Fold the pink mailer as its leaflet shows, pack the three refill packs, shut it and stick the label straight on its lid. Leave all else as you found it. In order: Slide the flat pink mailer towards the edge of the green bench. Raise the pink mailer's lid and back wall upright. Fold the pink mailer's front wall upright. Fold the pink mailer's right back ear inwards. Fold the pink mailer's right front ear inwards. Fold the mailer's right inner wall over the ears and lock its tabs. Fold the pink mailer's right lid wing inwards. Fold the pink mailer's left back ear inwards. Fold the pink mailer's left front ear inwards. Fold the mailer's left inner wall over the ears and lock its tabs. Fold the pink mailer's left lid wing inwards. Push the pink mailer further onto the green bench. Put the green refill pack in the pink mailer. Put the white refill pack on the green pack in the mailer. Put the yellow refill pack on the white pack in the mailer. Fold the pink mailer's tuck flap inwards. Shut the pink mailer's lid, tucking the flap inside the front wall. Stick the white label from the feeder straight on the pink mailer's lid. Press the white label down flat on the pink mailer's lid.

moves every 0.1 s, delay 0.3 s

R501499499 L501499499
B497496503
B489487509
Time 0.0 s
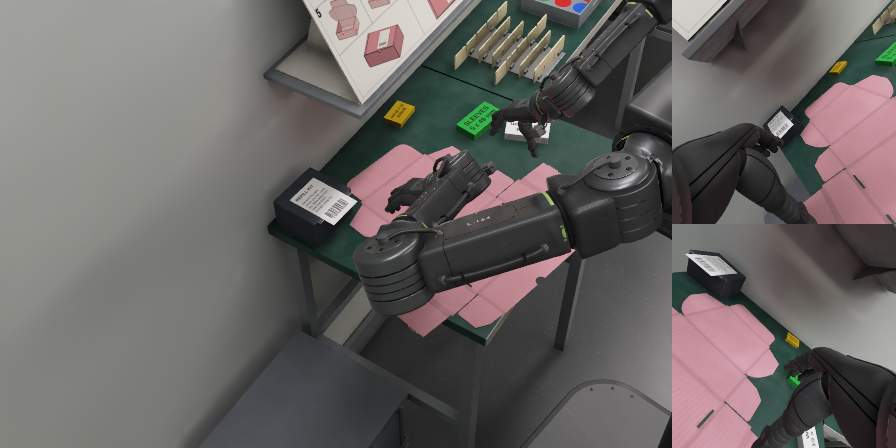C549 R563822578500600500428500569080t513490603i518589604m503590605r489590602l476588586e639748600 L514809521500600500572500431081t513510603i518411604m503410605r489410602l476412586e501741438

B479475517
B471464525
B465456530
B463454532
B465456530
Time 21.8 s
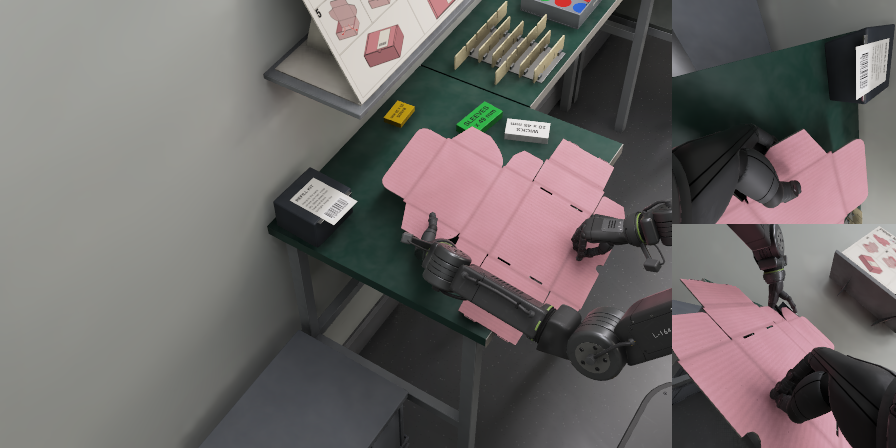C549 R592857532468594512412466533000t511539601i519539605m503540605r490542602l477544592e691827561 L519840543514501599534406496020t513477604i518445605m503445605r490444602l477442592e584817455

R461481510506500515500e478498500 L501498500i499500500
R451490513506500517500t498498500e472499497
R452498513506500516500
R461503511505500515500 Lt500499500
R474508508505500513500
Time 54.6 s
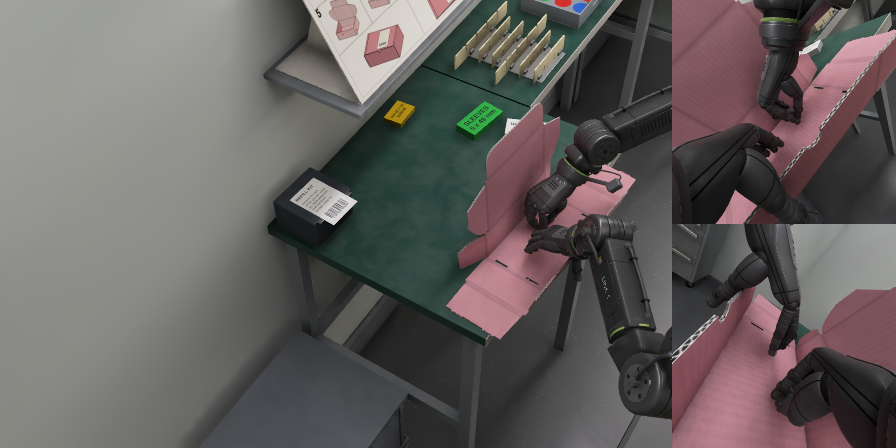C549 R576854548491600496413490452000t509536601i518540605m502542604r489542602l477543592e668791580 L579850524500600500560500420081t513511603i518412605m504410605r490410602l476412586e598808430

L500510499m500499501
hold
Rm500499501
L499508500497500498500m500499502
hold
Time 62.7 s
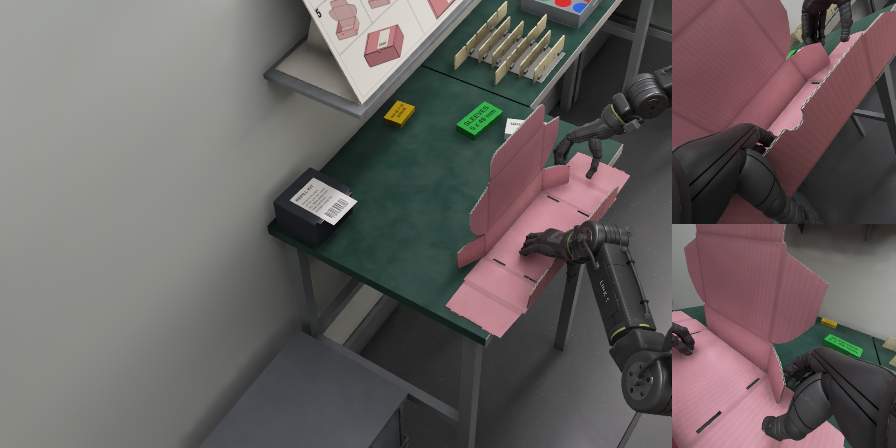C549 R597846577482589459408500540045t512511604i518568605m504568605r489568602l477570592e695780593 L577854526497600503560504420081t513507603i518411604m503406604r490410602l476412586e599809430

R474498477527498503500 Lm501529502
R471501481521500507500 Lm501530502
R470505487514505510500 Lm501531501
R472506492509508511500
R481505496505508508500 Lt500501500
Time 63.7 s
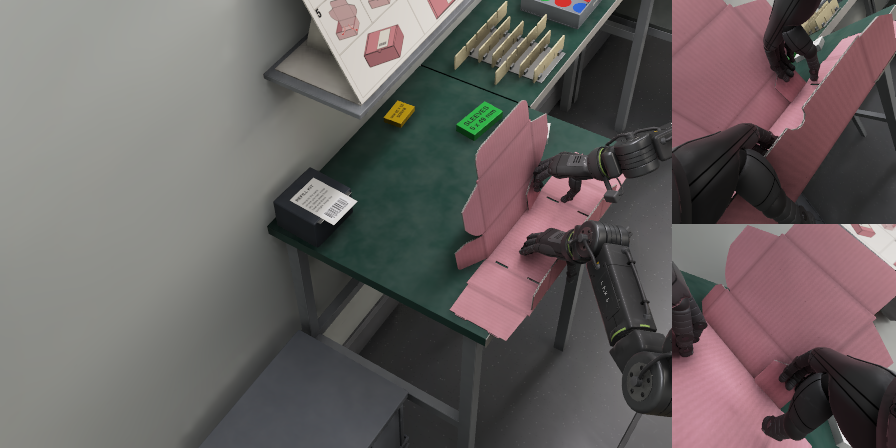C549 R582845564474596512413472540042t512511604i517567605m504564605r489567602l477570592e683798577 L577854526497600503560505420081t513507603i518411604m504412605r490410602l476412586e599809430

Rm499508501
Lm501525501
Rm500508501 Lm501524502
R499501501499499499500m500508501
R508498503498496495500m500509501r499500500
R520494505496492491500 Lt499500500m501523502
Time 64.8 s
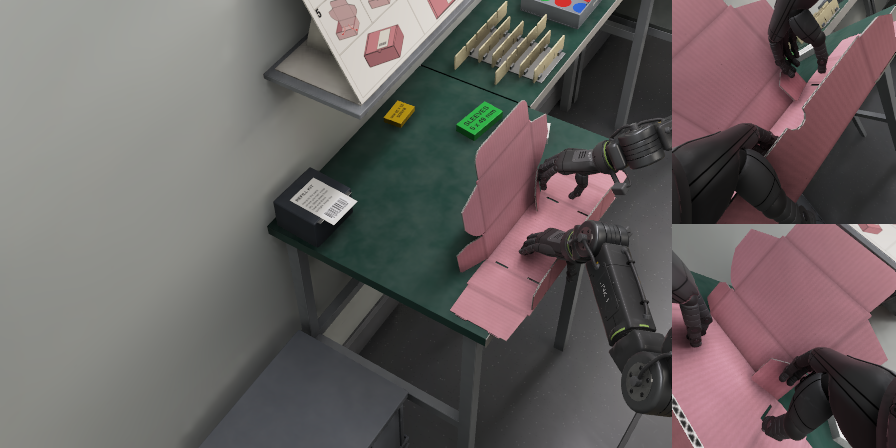C549 R587844565480598508409479535047t512511604i517568605m503573606r489568602l477570592e687795581 L577854526497600503560505420081t513507603i518411604m504413606r490410602l476412586e599809430

R545500510501507502500m500496500
R538500493501506501500 Lm501519501
R531501482
R514500473500503500500 Lt501500500
R497500469e491515489 Lm501518502
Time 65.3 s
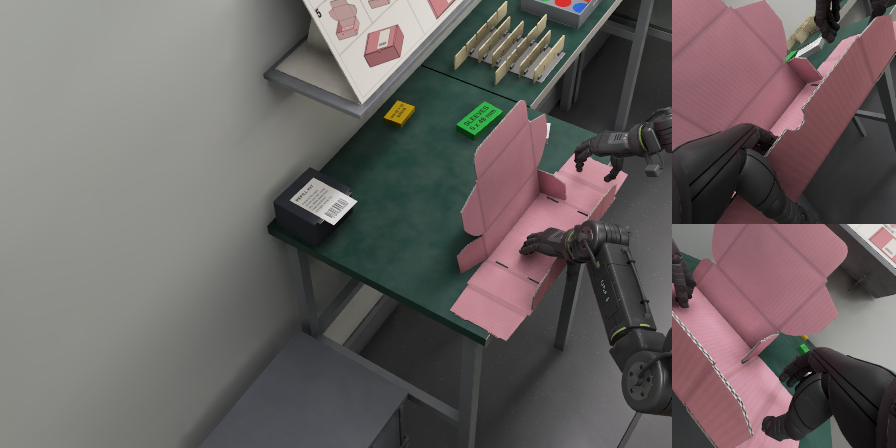C549 R607844575481598509413479544045t512511604i517568605m503569605r489568602l477570592e704788586 L577854526497600503560505420081t513507603i518411604m503413606r490410602l476412586e599809430

R483500475500501499500
R477500486 Lm501518502
R475500501499499498500
R473500512498500497500 Lm501517502
R470499514498500496500
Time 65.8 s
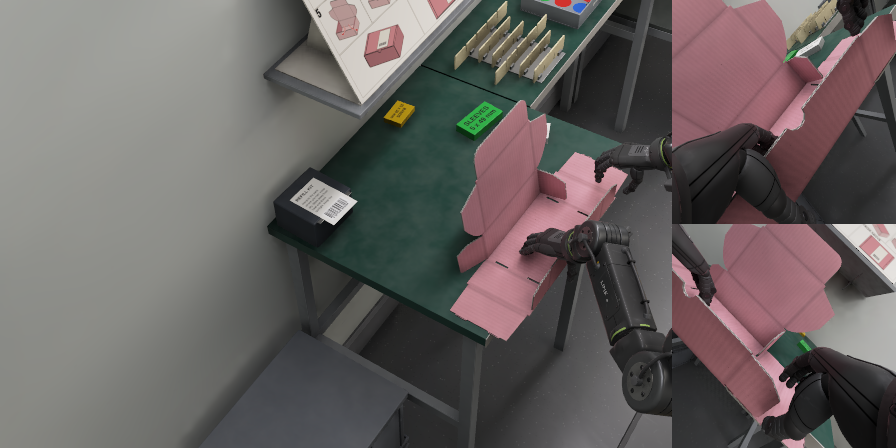C549 R613844566481598510415478548044t512511604i517568605m503568605r489568602l477570592e707792583 L577854526497600503560504420081t513507603i518411604m503412605r490410602l476412586e599809430

R467500508497501495500t501501500 Lt499500500
R466500498497502494500 Lm500516502
R467500489496503493500t501504500
R471501481496504492500e460507489
R475502475495503492500 Lm501515502
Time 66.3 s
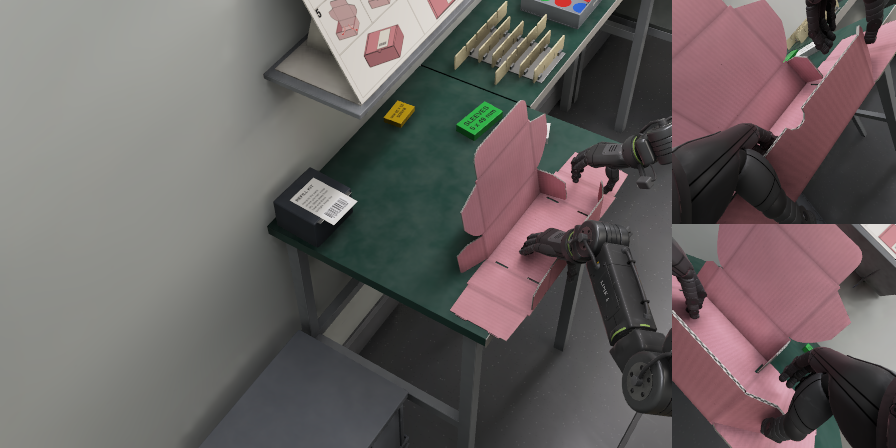C549 R600844568486599508414484549047t512508604i517568605m503568605r489568602l477570592e696794582 L577854526497600503560504420081t514507603i518411604m504412605r490410602l476412586e599809430

R483503471496502493500t501503500
R490503468497501495500 Lm501514502
R497502475
R499501485499500499500t502501501
Rt502500501 Lt500499500
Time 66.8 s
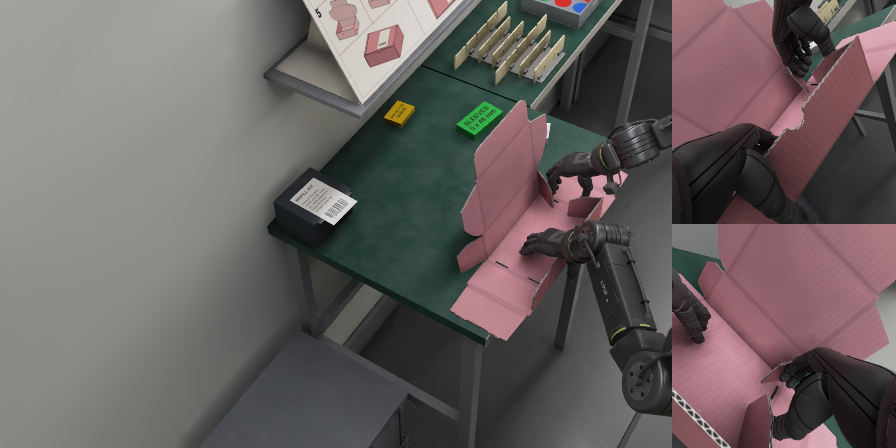C549 R590845562496600502415495553044t512511604i517568605m503568605r489568602l477570592e680797577 L577854526497600503560504420081t513507603i518411604m503412605r490410602l476412586e599808430

Lm500514503
Rt501498500
hold
Rt500497500 Lm500513503
R501500499
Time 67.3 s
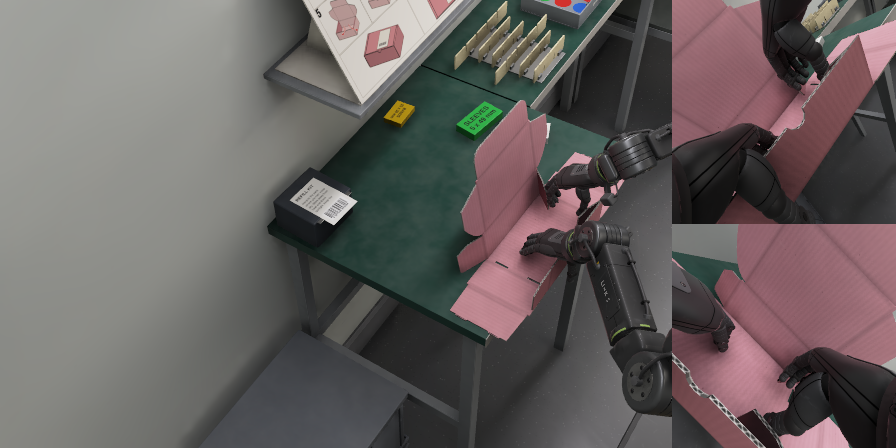C549 R588846554499600500415500553041t513513605i517568605m503568605r489568602l477570592e677799574 L577854526497600503560504420081t513506603i518411604m503411605r490410602l476412586e599809430

R502499499t500498499 Lt501500500
Rt500498499
Rt500498499 Lm501513502
hold
hold
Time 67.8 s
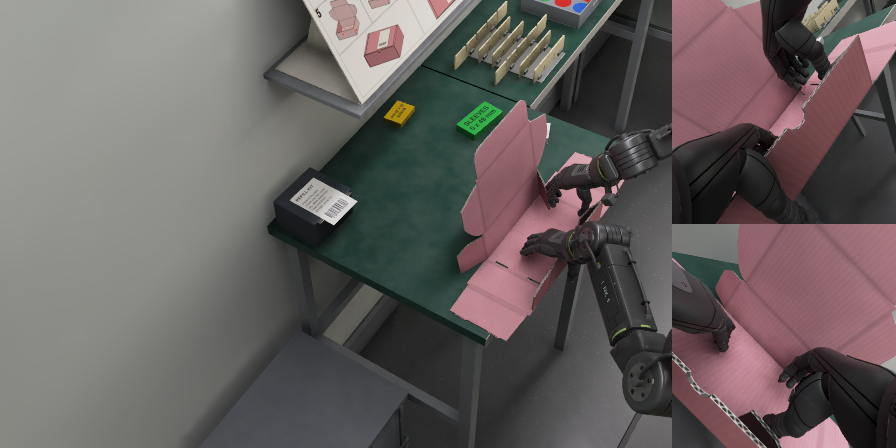C549 R588846554499600500415499553043t513512605i517568605m503568605r489568602l477570592e677799574 L578854526497600503560504420081t513506603i518411604m503411605r490410602l476412586e600809430

Lt499500500
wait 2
Rt499498501
hold
R501500506t499493500i500505500m500506500r500506500l500505500 Lm500512503
R505498519502500502500t500486499i500511500m500511500r500511500l500507499
R512497531502499505500t500479498i500516500m500516500r501513500l500510497
R522496539501497508500t500476495i499520498m500518500r500516500l500512495
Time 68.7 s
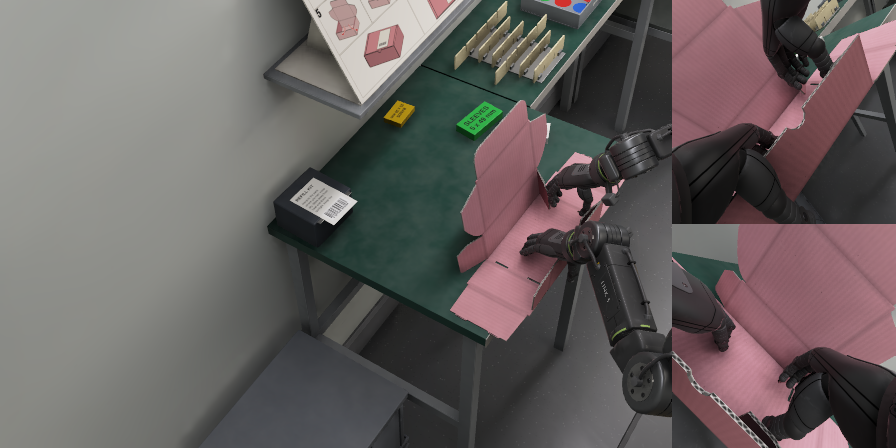C549 R589846554499600500415500553045t513510605i517568605m503568605r489568602l477570592e677799574 L577854526497600503560504420081t513507603i518411604m503411605r490410602l476412586e599809430

R528492541492496510500t501481494i500512498m500512500r500512500e550476531
R530485543480497512500t501495498i500504499l500507496e555464535
R524476546468499513500t500505502
R517467548461501513500t500508503
R507463548459502514500l499502499 Lm501514502
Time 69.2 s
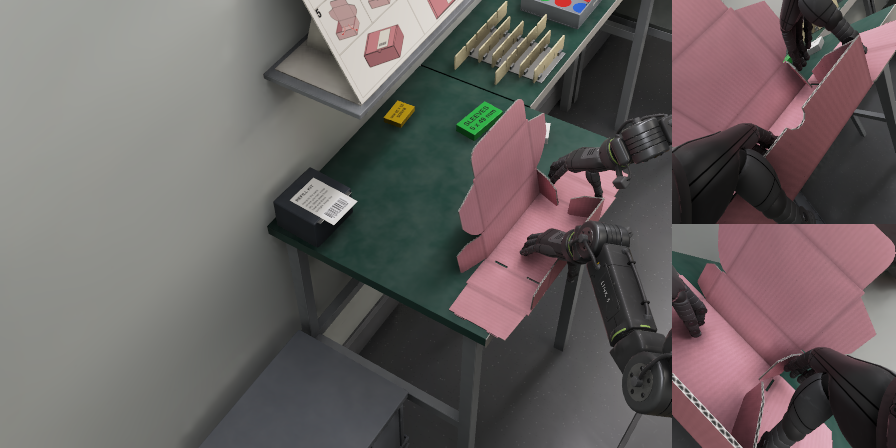C549 R594844565492600500414493551080t512483601i517589604m503589606r489588602l477584588e689795581 L578854526497600503560504420081t513507603i518411604m503410605r490410602l476412586e599809430

R495469545460503514500e509467519
R485478541461504513500e495493505
R470489527465504512500
R457497510468504511500
R456501488478503508500
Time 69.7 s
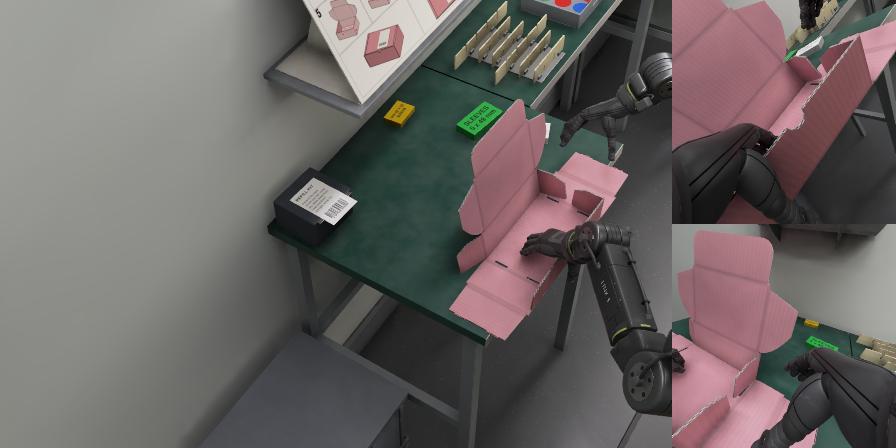C549 R601832583475583451414504551080t513489603i517589604m503590606r489590602l477587586e704776594 L578854526497600503560504420081t513507603i518411604m503410605r490410602l476412586e599808430

R464502472488502505500
R482499464
R498496465
R510495472
R514495481501500501500
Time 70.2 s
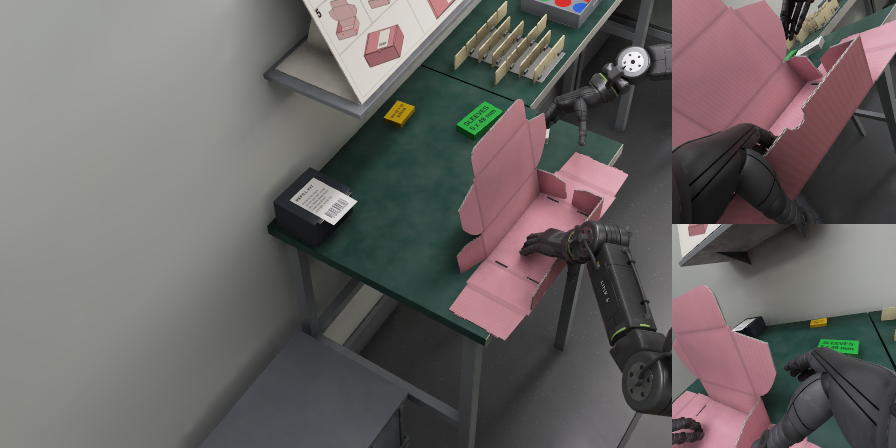C549 R586829586463553424415514551080t513489603i517589604m503590606r489590602l476588586e692785590 L577854526497600503560504420081t513507603i518411604m503411605r490410602l476412586e599808430

R514497494501500500500 Lm501513503
R512499507503499498500
R511500525503499497500 Lm501514503
R512501541504499496500
R510501537
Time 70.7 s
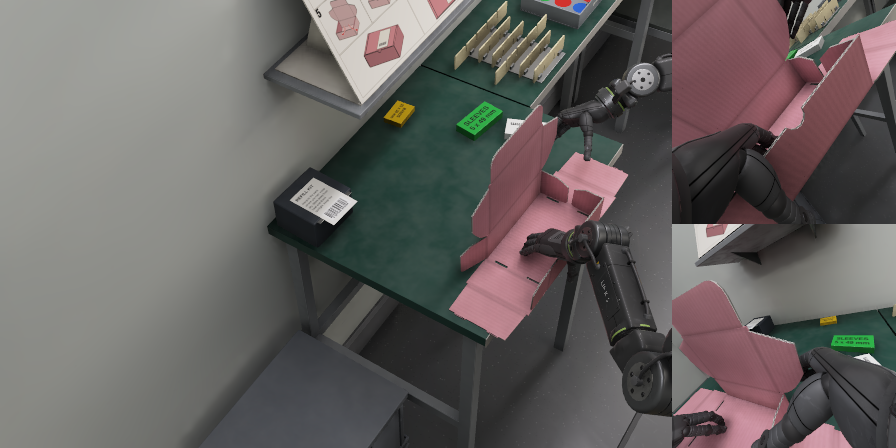C549 R587828575461553424416513552080t513489603i517589604m503590606r489590602l476588586e696784591 L577854526497600503560504420081t513507603i518411604m503410605r490410602l476412586e599809430

R506501523
R502500507501500499500
hold
hold
Lm500514503
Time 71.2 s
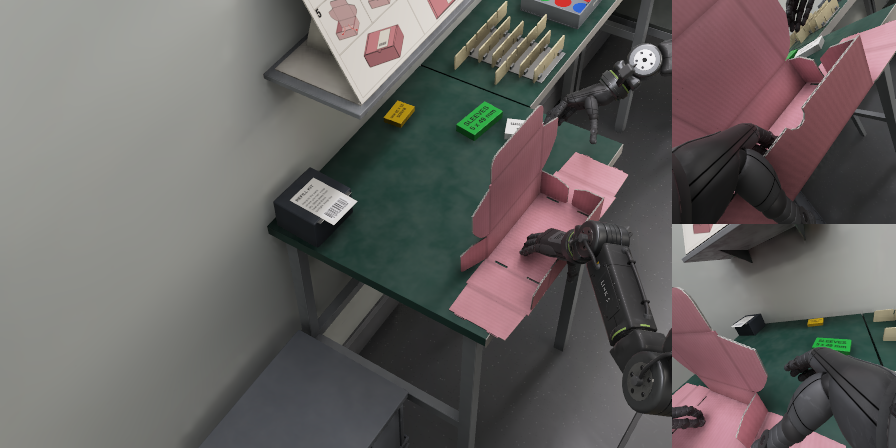C549 R593828587464557426415514552080t513489603i517589604m503590606r489590602l476588586e698782592 L577854526497600503560504420081t513507603i518411604m503410605r490410602l476412586e599809430

hold
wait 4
R524500493507491496500e515486507
R547500487513483492500e529475511
R562501484518476489500e535468512
R561503486519474491500e533471508
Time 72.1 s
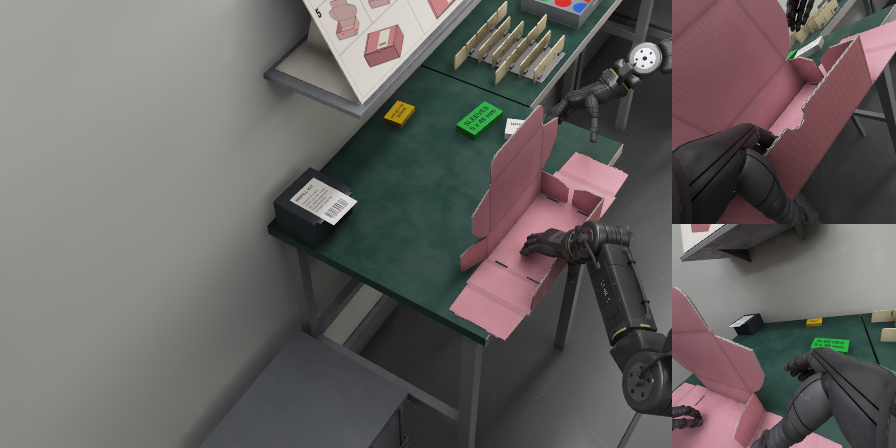C549 R593828588465558427416514552080t513489603i517589604m503590606r489590602l476588586e698782592 L577854526497600503560504420081t513507603i518411604m503410605r490410602l476412586e599809430

R553506491520476503500
R547510495520478518500 Lm501514503
R542516499520480530500
R538522502520481536500
R534528502520482538500 Lm501515503
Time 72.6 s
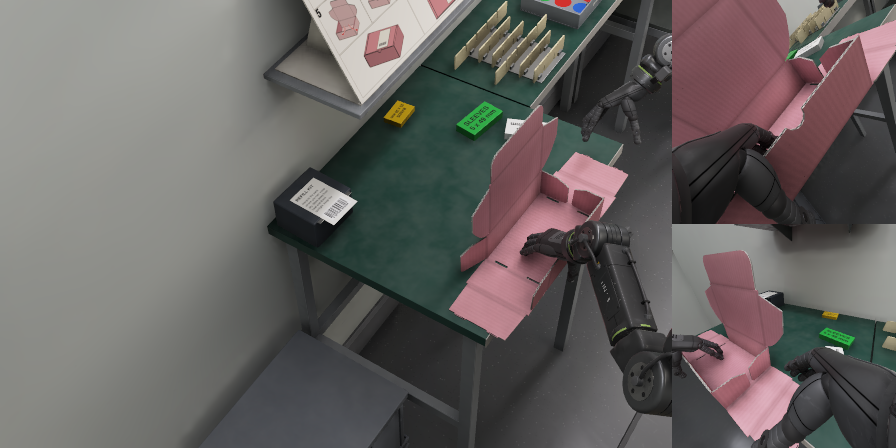C549 R615830583491577437405512529080t513489603i517589604m503590606r489590602l476588586e711771595 L578854526497600503560504420081t513507603i518411604m503410605r490410602l476412586e599808430

R532533497520485538500
R533538486521497535500e534556431
R535544477522513530500e537559407
R533551475522525525500e525562384
R526558480520530520500
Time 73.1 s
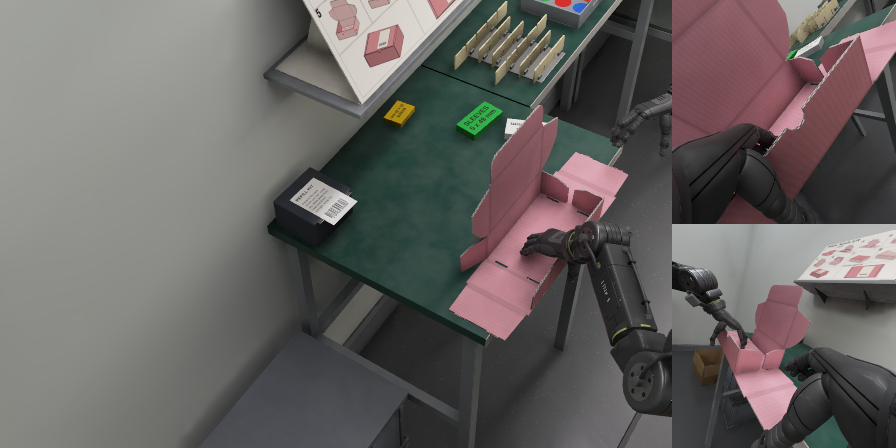C549 R630839584466582455408461497080t513489603i517589604m503590606r489590602l476588586e727779584 L578854526497600503560504420081t513507603i518411604m503410605r490410602l476412586e599809430

R510567488515528515500
R493569493510524510500
R480552497506517506500
R475529500503510502500e459520480
R475510503
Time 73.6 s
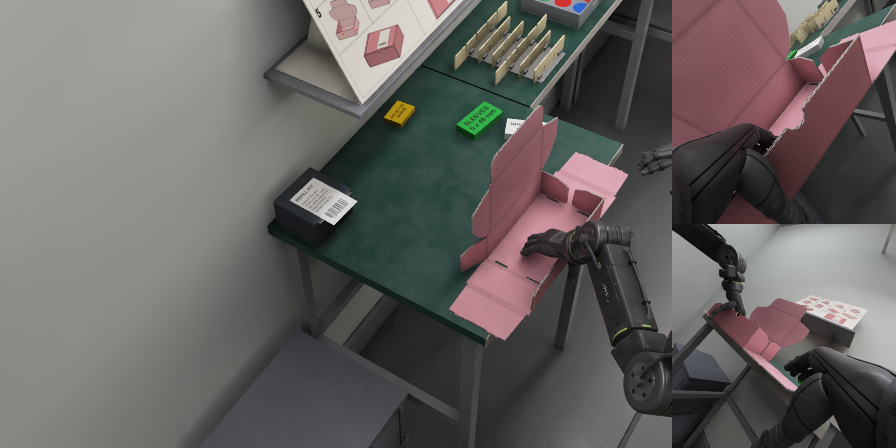C549 R641860578430571494429430503080t513489603i517589604m503590606r489590602l476588586e732804542 L578854525497600503560504420081t513507603i518411604m503409605r490410602l476412586e599808430

R476502504
R483500503 Lm501516502
R491499502500501500500
hold
hold
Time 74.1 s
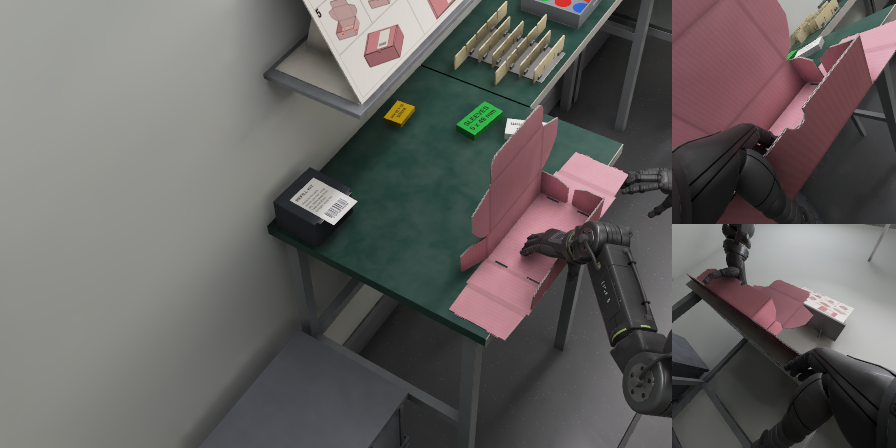C549 R632873578426567509434425510080t513489603i517589604m503590606r489590602l476588586e715813533 L578854525497600503560504420081t513507603i518411604m503410605r490410602l476412586e599809430

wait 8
Lm501516502
hold
hold
Lm501517503
hold
Lt501500500
hold
hold
hold
hold
R500488498500499500500t500509502i500497501m500496500r500497500l500498501 Lt499500500m500517502
R500475498500498501500t500515502i500491501m500491500r500491500l501494503
R497465502500495503500t500517501i500488501m500489500r500488500l501492504
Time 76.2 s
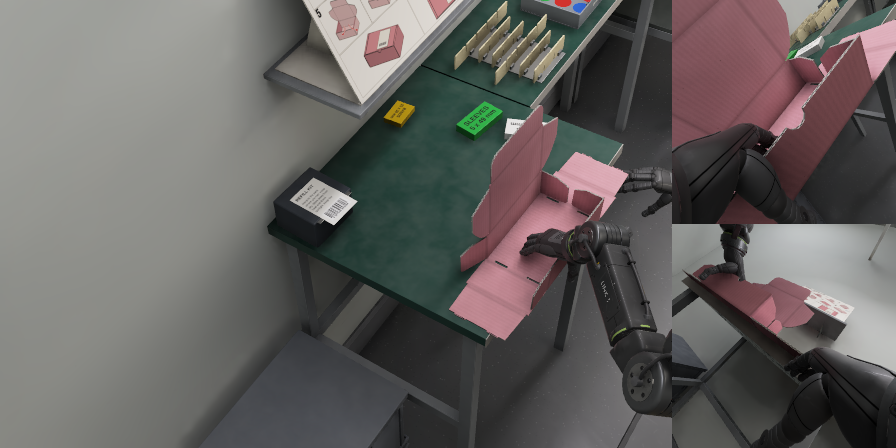C549 R630872579426567509434425510080t513489603i517589604m503590606r489590602l476588586e714813533 L577854526497600503560504420081t514507603i518411604m504410605r490410602l476412586e599809430

R492463507500492505500t500512500i500489500m500489500r500488500l500494503
R488464510500489505500t500511500i500490500m500489500r500488500l500493503e508493527
R486464510500487504500i500489500m500489500r500488500l500491502e506493532 Lm501517503
R485464506500486503500t500508500i500489500m500488500r500488500l500490502e507491533
R483463502501486501500t500507499i500500499m500499499r500496500l500492500
